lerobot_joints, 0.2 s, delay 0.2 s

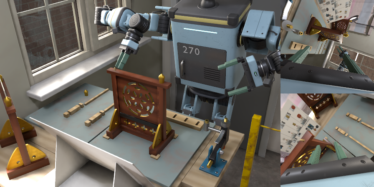R joints 119 50 -92 127 -112 94 115, 464 -233 307, 58 -18 -80, -57 -78 -24, 44. L joints 57 87 -41 129 -49 37 -135, 392 234 314, 38 -83 -40, 16 -37 92, 110. Torso joints 500. Base. Camera 1386 527 824, -71 -50 -49, -56 83 -5
{"right_j1.pos": 118.9, "right_j2.pos": 50.0, "right_j3.pos": -91.9, "right_j4.pos": 126.7, "right_j5.pos": -111.8, "right_j6.pos": 94.3, "right_j7.pos": 115.3, "right_grip.pos": 40, "left_j1.pos": 56.8, "left_j2.pos": 87.2, "left_j3.pos": -41.1, "left_j4.pos": 128.6, "left_j5.pos": -49.1, "left_j6.pos": 37.0, "left_j7.pos": -134.9, "left_grip.pos": 100, "t1.pos": 500.3, "forward.pos": 0.0, "left.pos": 0.0, "turn_left.pos": 0.0}

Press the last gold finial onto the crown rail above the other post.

{"right_j1.pos": 116.0, "right_j2.pos": 58.2, "right_j3.pos": -99.3, "right_j4.pos": 128.4, "right_j5.pos": -115.6, "right_j6.pos": 99.1, "right_j7.pos": 117.3, "right_grip.pos": 40, "left_j1.pos": 56.9, "left_j2.pos": 87.2, "left_j3.pos": -41.1, "left_j4.pos": 128.6, "left_j5.pos": -49.1, "left_j6.pos": 37.0, "left_j7.pos": -134.8, "left_grip.pos": 100, "t1.pos": 500.0, "forward.pos": 0.0, "left.pos": 0.0, "turn_left.pos": 0.0}
